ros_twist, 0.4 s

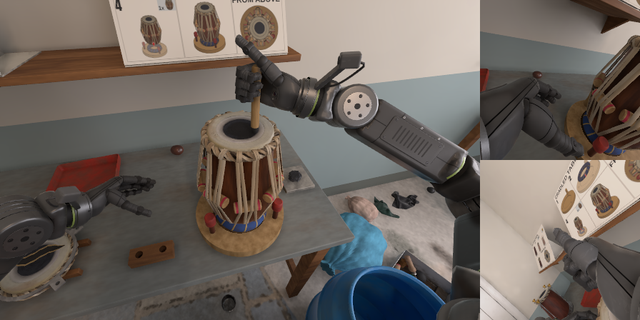R 438 -77 1165, -24 97 10, 97 22 13, 0, tips 56 79 67, 19 37 49, 4 34 45, -10 33 46, -25 39 51. L 452 112 919, -4 -81 -58, -100 0 6, 76, tips 13 5 104, 17 -83 106, 3 -83 105, -11 -84 102, -23 -84 88. Base. Head -14 43. Camera 132 -20 1290, 71 -18 -68, -24 -97 0

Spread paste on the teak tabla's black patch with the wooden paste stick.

right_twist: {linear: {x: 0.061, y: -0.008, z: 0.000}, angular: {x: 0.00, y: 0.00, z: 0.00}}
right_gripper: {position: 0.000}
right_thumb: {thumb_x: 0.000, thumb_y: 0.000, thumb_z: 0.000}
right_index: {index_x: 0.000, index_y: 0.000, index_z: 0.000}
right_middle: {middle_x: 0.000, middle_y: 0.000, middle_z: 0.000}
right_ring: {ring_x: 0.000, ring_y: 0.000, ring_z: 0.000}
right_little: {little_x: 0.000, little_y: 0.000, little_z: 0.000}
left_twist: {linear: {x: 0.000, y: 0.000, z: 0.000}, angular: {x: 0.00, y: 0.00, z: 0.00}}
left_gripper: {position: 0.076}
left_thumb: {thumb_x: 0.000, thumb_y: 0.000, thumb_z: 0.000}
left_index: {index_x: 0.000, index_y: 0.000, index_z: 0.000}
left_middle: {middle_x: 0.000, middle_y: 0.000, middle_z: 0.000}
left_ring: {ring_x: 0.000, ring_y: 0.000, ring_z: 0.000}
left_little: {little_x: 0.000, little_y: 0.000, little_z: 0.000}
cmd_vel: {linear: {x: 0.000, y: 0.000}, angular: {z: 0.000}}
head: {pan: 0.00, tilt: 0.00}
